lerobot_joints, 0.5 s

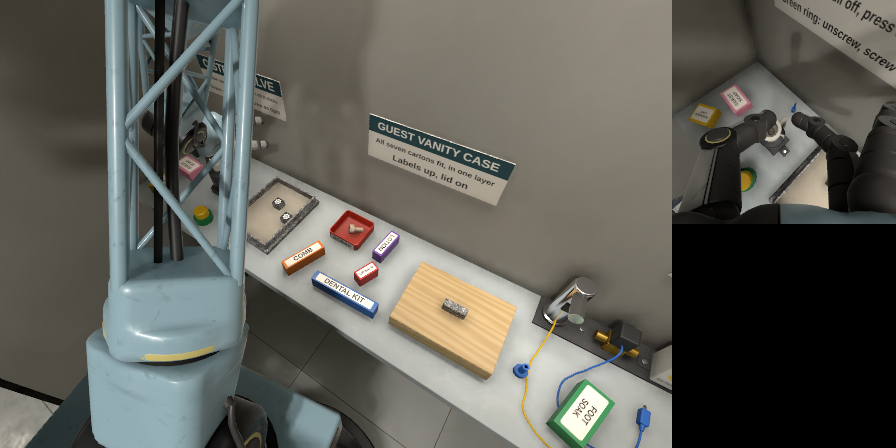R joints -5 36 42 125 41 -33 41, 632 446 191, 63 41 -67, 55 -83 1, 20, tips 0 -23 176, 30 123 158, 0 20 178, -30 124 157. Torso joints 552. Camera 102 -169 745, 55 29 -78, 41 -91 -5
{"j1.pos": -5.2, "j2.pos": 35.9, "j3.pos": 41.6, "j4.pos": 125.2, "j5.pos": 40.9, "j6.pos": -32.6, "j7.pos": 40.6, "grip.pos": 13, "thumb_x.pos": 0.0, "thumb_y.pos": -22.6, "thumb_z.pos": 175.5, "index_x.pos": 30.3, "index_y.pos": 123.4, "index_z.pos": 158.3, "middle_x.pos": 0.0, "middle_y.pos": 20.5, "middle_z.pos": 178.0, "ring_x.pos": -30.3, "ring_y.pos": 124.1, "ring_z.pos": 157.2, "t1.pos": 552.2}

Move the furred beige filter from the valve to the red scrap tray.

{"j1.pos": -5.3, "j2.pos": 37.0, "j3.pos": 41.6, "j4.pos": 125.2, "j5.pos": 40.0, "j6.pos": -33.7, "j7.pos": 41.1, "grip.pos": 13, "thumb_x.pos": 0.0, "thumb_y.pos": -23.0, "thumb_z.pos": 175.5, "index_x.pos": 30.3, "index_y.pos": 125.1, "index_z.pos": 156.6, "middle_x.pos": 0.0, "middle_y.pos": 20.9, "middle_z.pos": 178.0, "ring_x.pos": -30.3, "ring_y.pos": 124.4, "ring_z.pos": 156.9, "t1.pos": 552.2}
